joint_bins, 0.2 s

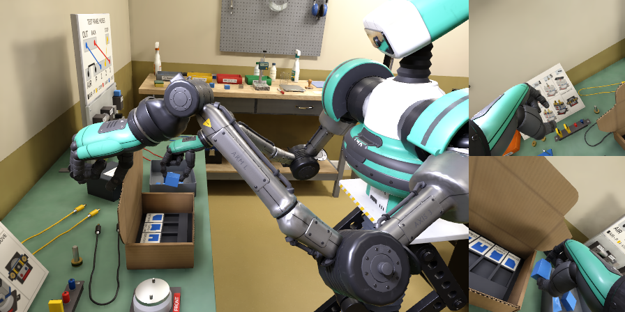R joints 14 22 -8 118 7 -75 23, 534 -240 122, 26 -3 -97, 96 -10 26, 20, tips 15 23 124, 16 70 125, 6 45 63, -10 43 56, -22 42 51. L joints 60 24 -25 90 36 -79 25, 649 157 307, 24 -21 -95, -96 6 -26, 17, tips 15 -25 124, 15 -69 125, 6 -44 74, -10 -40 66, -21 -39 60. Torso joints 314. Base. Camera 518 680 570, -16 -91 -38, -99 15 6

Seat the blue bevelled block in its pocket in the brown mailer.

147 115 109 111 125 108 129 11 128 128 128 128 128 128 128 128 128 128 128 128 128 128 128 128 128 128 128 128 128 128 44 128 128 128 128 128 128 128 128 128 128 128 128 128 128 128 128 128 128 128
